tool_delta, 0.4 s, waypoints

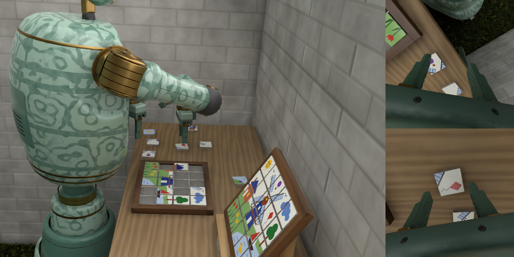R -3 673 1442, 0 100 -1, -19 1 98, 60. L -191 621 1349, 0 100 -1, -70 0 72, 60. Base. Camera 1504, 2 40 91, 100 -5 0

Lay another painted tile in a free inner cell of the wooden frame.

R502501529 L495510497500500505500 B500500500
